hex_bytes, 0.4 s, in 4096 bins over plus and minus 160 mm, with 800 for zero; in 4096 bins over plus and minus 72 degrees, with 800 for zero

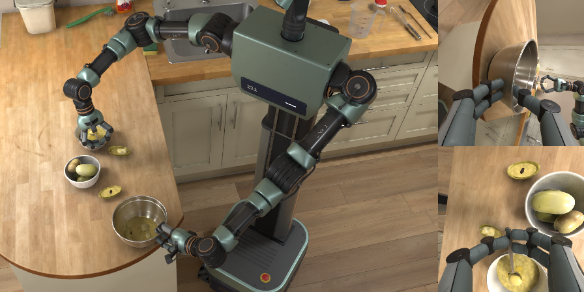R -360 1392 1217, 22 96 -16, -88 13 -46, 2, tips 0 -11 130, 12 7 130, -12 8 130. L -122 1404 863, -69 48 55, -37 -88 30, 12, tips 0 8 145, 12 -20 146, -12 -21 147. Camera 1495, 3 75 66, 100 -5 0

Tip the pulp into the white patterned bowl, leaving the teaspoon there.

76E81D83A8069317DEFFF800800800800800800800800800800800800800800800FFF800800800800800800800800800
